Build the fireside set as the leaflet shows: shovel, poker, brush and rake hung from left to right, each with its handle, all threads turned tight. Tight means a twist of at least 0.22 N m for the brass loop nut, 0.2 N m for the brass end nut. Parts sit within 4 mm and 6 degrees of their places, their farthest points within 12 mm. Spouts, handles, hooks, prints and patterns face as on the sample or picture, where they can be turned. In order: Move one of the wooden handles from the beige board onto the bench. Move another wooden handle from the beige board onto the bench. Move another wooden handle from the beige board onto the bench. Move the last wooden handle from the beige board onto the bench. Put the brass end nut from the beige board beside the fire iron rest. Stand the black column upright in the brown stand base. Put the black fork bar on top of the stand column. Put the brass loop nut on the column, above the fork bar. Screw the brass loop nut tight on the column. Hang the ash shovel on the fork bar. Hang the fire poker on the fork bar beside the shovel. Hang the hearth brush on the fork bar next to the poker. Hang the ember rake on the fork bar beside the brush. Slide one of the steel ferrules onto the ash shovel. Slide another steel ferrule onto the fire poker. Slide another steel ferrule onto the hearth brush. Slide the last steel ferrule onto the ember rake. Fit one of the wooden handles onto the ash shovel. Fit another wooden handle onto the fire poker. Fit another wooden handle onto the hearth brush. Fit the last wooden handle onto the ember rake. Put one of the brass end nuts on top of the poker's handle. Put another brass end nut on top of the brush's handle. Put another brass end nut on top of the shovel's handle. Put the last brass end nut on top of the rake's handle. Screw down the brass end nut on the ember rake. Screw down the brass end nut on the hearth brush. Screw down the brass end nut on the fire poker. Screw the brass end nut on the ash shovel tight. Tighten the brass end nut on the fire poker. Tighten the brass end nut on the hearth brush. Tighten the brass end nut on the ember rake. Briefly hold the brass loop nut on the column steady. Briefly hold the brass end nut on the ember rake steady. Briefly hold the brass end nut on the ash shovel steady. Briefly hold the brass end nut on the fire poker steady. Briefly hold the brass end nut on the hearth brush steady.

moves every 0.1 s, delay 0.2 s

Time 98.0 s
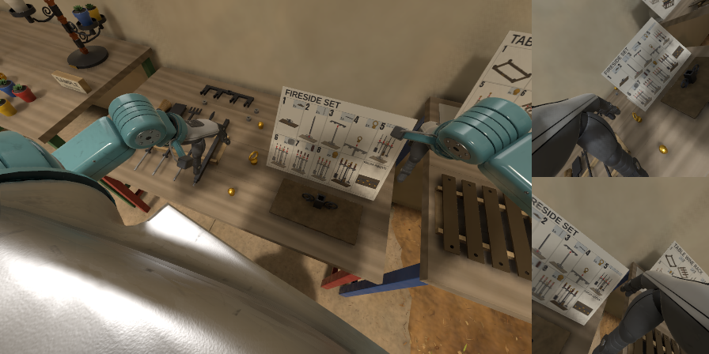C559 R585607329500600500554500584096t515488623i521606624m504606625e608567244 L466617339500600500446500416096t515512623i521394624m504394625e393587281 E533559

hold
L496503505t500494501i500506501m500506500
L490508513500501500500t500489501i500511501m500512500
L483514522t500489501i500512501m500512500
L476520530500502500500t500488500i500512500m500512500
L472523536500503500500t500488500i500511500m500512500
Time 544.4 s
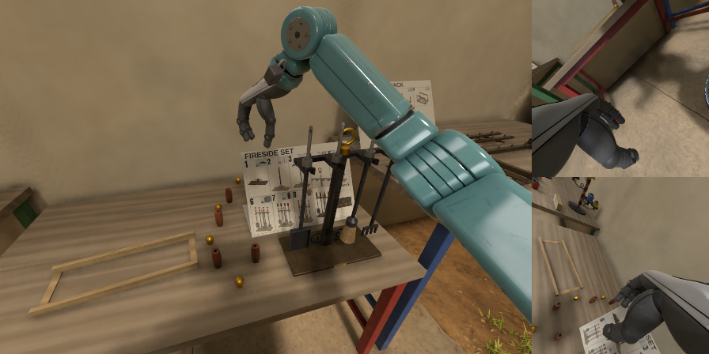C531 R496548371500600502429499570044t515518625i521576626m504576625e561541317 L404681190500600500527500404049t515485624i521421626m504421625e455584146 E485531

R497552498500515500500
R498553499500515500500
R497553499499514500500
R497552498499515500500
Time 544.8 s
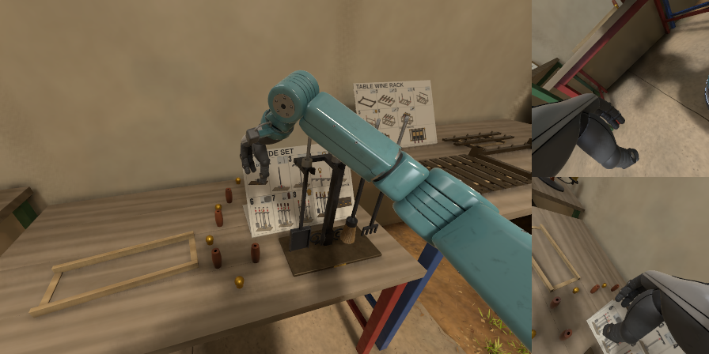C531 R495571370500600501446499584044t515518625i521576626m504576625e565554317 L404681190500600500526500404049t515485624i521421626m504421625e455584146 E485531

R497552498500515500500
R497552498500515500500
R498552498500515500500
R498550498500514500500e493521493
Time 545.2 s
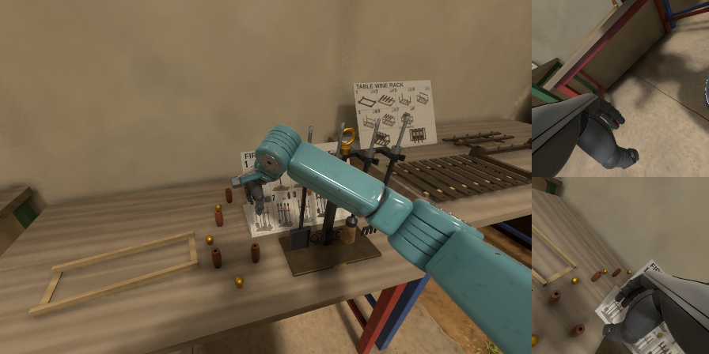C531 R494593369500600500466500594044t515518625i521576626m504576625e565566315 L404681190500600500527500404049t515485624i521421626m504421625e455584146 E485531

R497546499500513500500e492518493
R498536499500510500500
R499524499500507500500
R500512500
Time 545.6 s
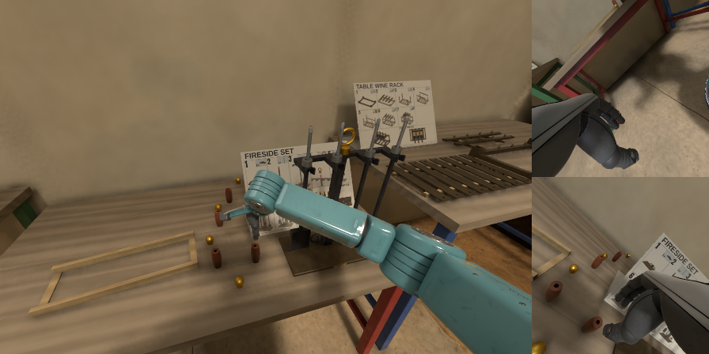C531 R493614369500600500486500599044t515518625i521576626m504576625e562576312 L404681190500600500526500404049t515485624i521421626m504421625e455584146 E485531

hold
hold
hold
hold
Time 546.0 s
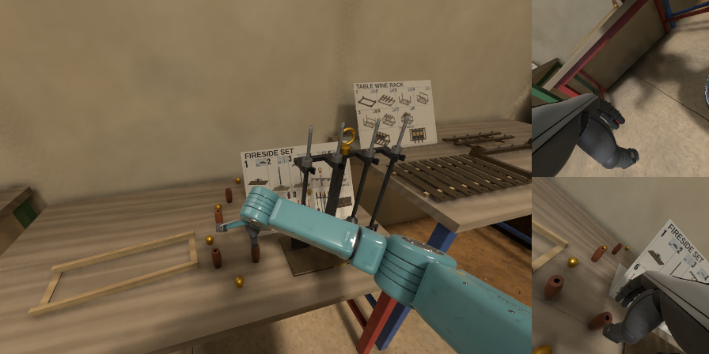C531 R493621368500600500492500600044t515518625i521576626m504576625e560579310 L404680190500600500527500404049t515485624i521421626m504421625e455584146 E485531

hold
R501499500
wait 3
R501510500
R501521500500501501500
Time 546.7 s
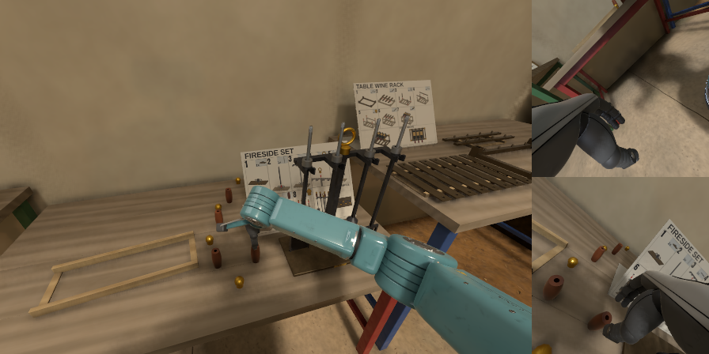C531 R493621368500600500492500600044t515518625i521576626m504576625e560579310 L404681190500600500527500404049t515485624i521421626m504421625e455584146 E485531

R500527499
R499524500
R500522500
R500518500
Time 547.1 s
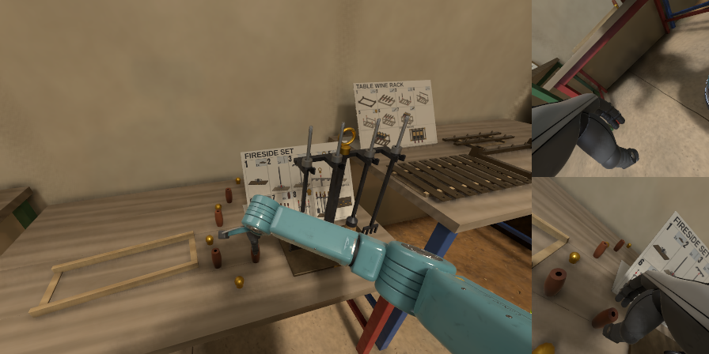C531 R493628368500600500493500600044t515518625i521576626m504576625e560582309 L404680190500600500527500404049t515485624i521421626m504421625e455584146 E485531

R500511500
R500503500
hold
Rt500504500i500497500m500497500
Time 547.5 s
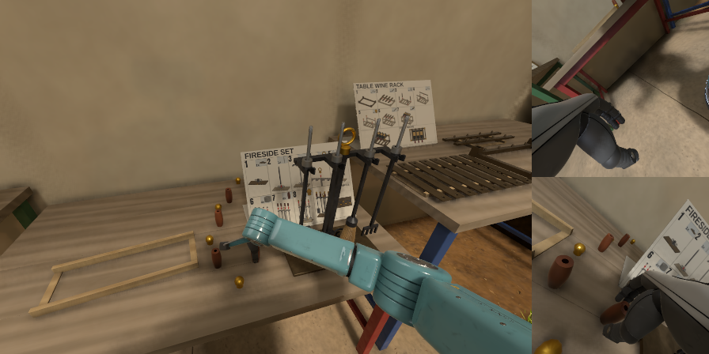C531 R493635368500600500493500600044t515518625i521576626m504576625e559585307 L404680190500600500527500404049t515485624i521421626m504421625e455584146 E485531

Rt500506500i500495500m500495500
Rt500506500i500495500m500495500
Rt500505500i500495500m500495500
Rt500505500i500495500m500495500
Rt500504500i500494500m500495500
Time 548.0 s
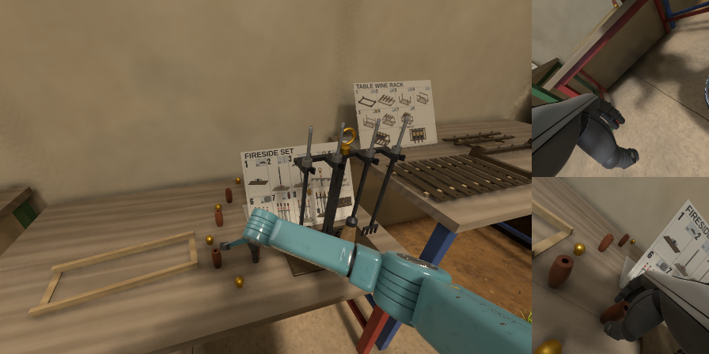C531 R493635368499600500493500600034t515523625i521572626m504572625e559585307 L404681190500600500527500404049t515485624i521421626m504421625e455584146 E485531

Rt500505500i500494500m500495500
Rt500505500i500494500m500495500
Rt500500499i500499500m500498500
Rt500507498i499495498m500499499
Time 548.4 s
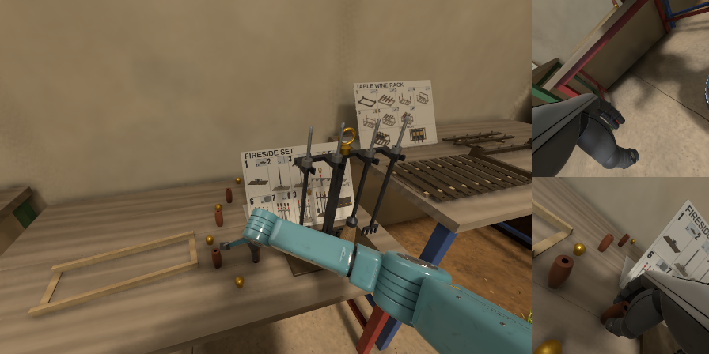C531 R493635368499600500493500600024t515527625i521566626m504566625e559585307 L404681190500600500527500404049t515485624i521421626m504421625e455584146 E485531

Rt501515496i499491497m500497498
Rt502520494i499488496m500495498
hold
Ri499488496m501494498
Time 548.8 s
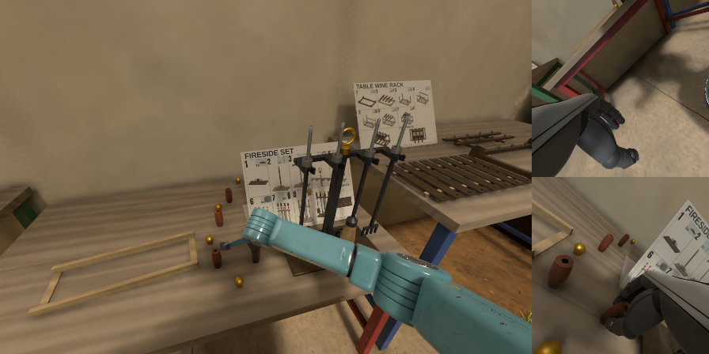C531 R493635368499600500493500600022t515528624i521564625m504565625e559585307 L404680190500600500527500404049t515485624i521421626m504421625e455584146 E485531

hold
hold
R500489500
R500479500
R500472500e503486507
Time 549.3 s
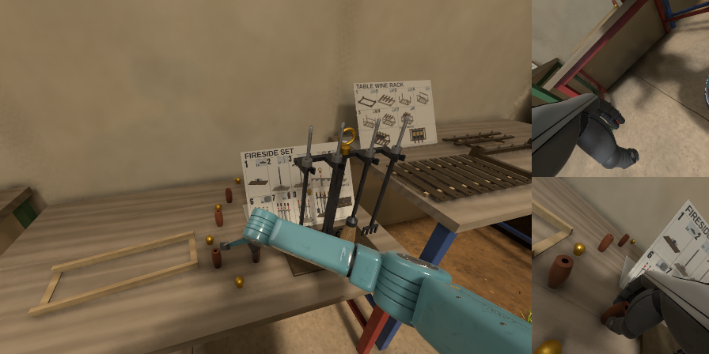C531 R493635368499600500493500600020t515529624i521564625m504565625e559585307 L404680190500600500527500404049t515485624i521421626m504421625e455584146 E485531

R500470500
R500464500
R501459499500498499500
R503452497500493499500
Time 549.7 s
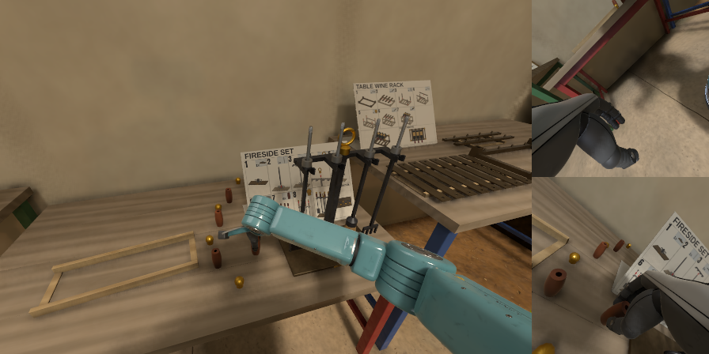C531 R493625369499600500493500600020t515529624i521564625m504565625e560580309 L404681190500600500527500404049t515485624i521421626m504421625e455585146 E485531

R505446495500489500500
R507444493500486500500e516475509
R508445492500484500500e516473508
R508445492500483500500
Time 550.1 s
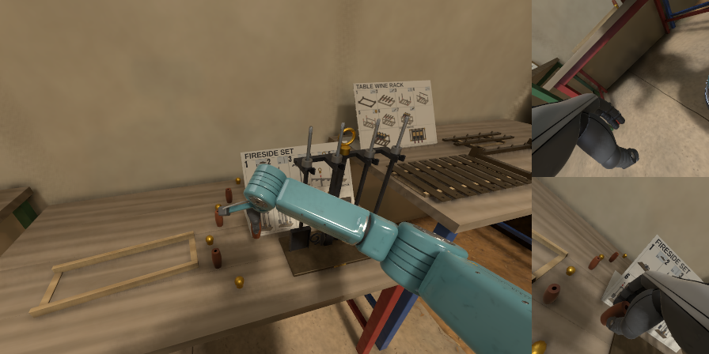C531 R494605367500600501484499599020t515529624i521564625m504565625e563573313 L404681190500600500526500404049t515485624i521421626m504421625e455585146 E485531

R508445492500483500500
R509445493500484499500
R511445495500484499500
R513446497499483500500
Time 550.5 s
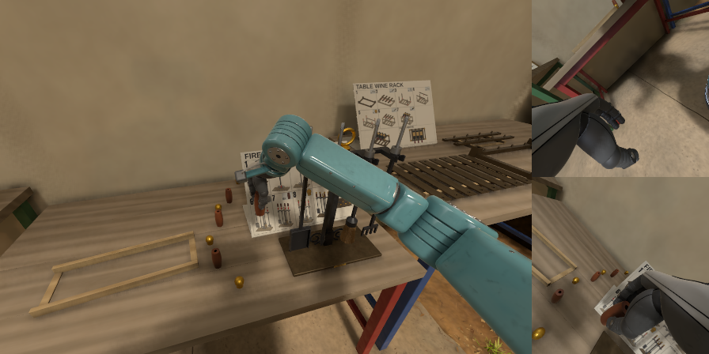C531 R497581364500600501461499592020t515529624i521564625m504565625e569562315 L404681190500600500527500404049t515485624i521421626m504421625e455585146 E485531

R515446498499483500500
R517446500500484500500
R518447501501484500500
R520448501500484499500
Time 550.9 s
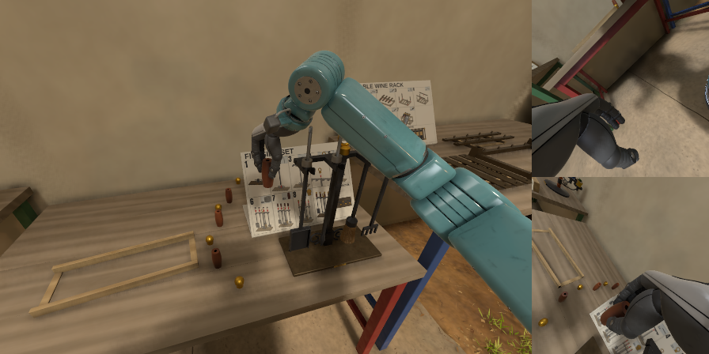C531 R503558362500600501440500580020t515529624i521564625m504565625e572551317 L404681190500600500527500404049t515485624i521421626m504421625e455585146 E485531

R523449501500484499500
R525450501500484500500
R528453501501485500500
R528459500501486500500
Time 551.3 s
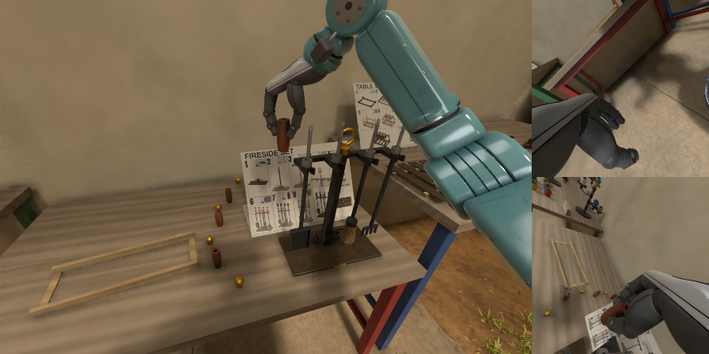C531 R511536362500600501422500563020t515529624i521564625m504565625e571537316 L404681190500600500527500404049t515485624i521421626m504421625e455585146 E485531

R526470500500487499500
R516491501500492499500
R506510501
R501513501
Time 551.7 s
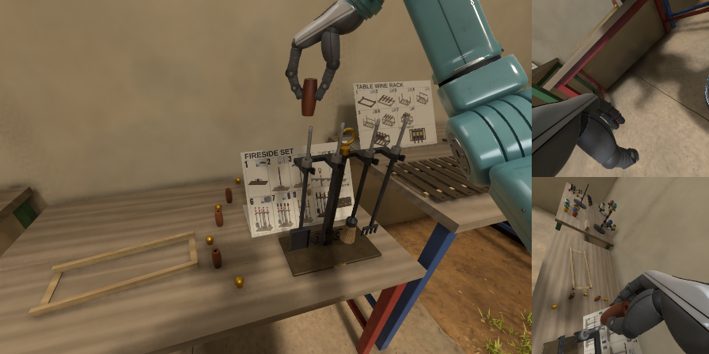C531 R523518363500600501411499545020t515529624i521564625m504565625e570523313 L404681190500600500527500404049t515485624i521421626m504421625e455585146 E485531

hold
hold
hold
hold
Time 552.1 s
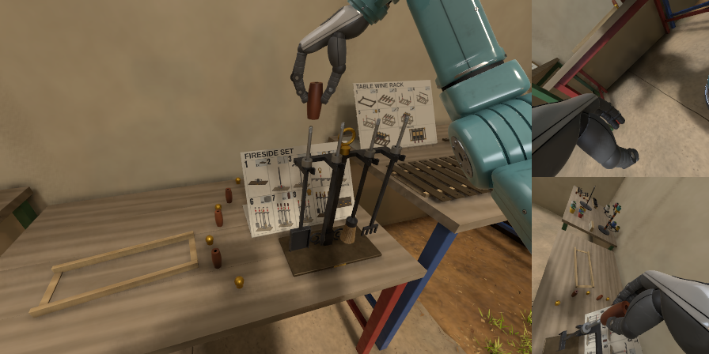C531 R525521363500600502410500543020t515529624i521564625m504565625e572526314 L404681190500600500527500404049t515485624i521421626m504421625e455585146 E485531

hold
R499505500502500501500e508507500
R499511500504500502500e515513501
R500512500503500502500e511515502
R500509500e506511501
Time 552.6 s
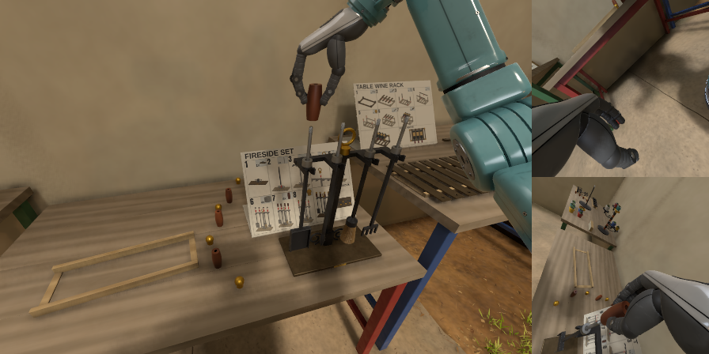C531 R524523363500600504410498543020t515529624i521564625m504565625e573526314 L404681190500600500526500404049t515485624i521421626m504421625e455584146 E485531

R500507500501500501500
R500507500
R500504500t501517495
hold
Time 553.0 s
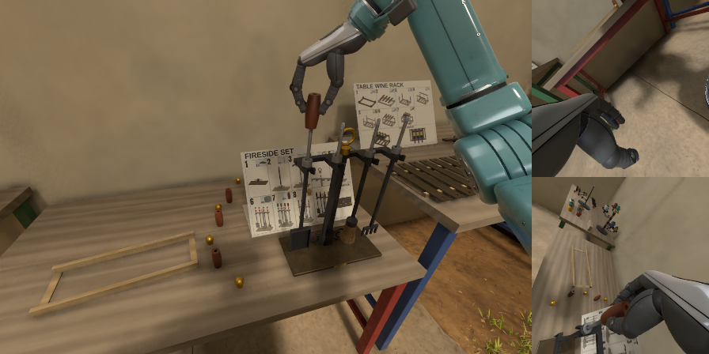C531 R524527363498600506410495543020t515529624i521564625m504565625e577531314 L404681190500600500526500404049t515485624i521421626m504421625e455584146 E485531

hold
hold
hold
R500508501
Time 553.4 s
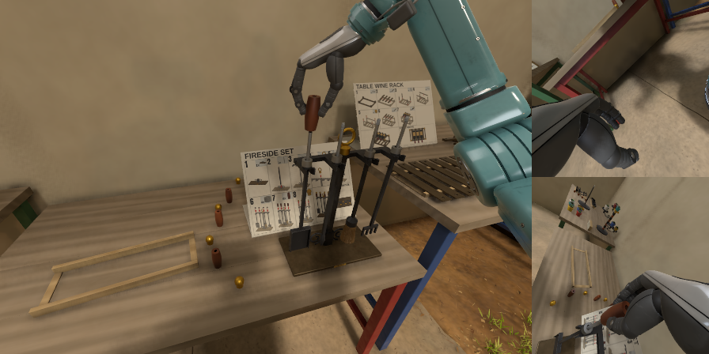C531 R524527363498600506410495543020t515529624i521564625m504565625e577533314 L404681190500600500527500404049t515485624i521421626m504421625e455584146 E485531

R500517501
R501524501
R500527500
R500526500
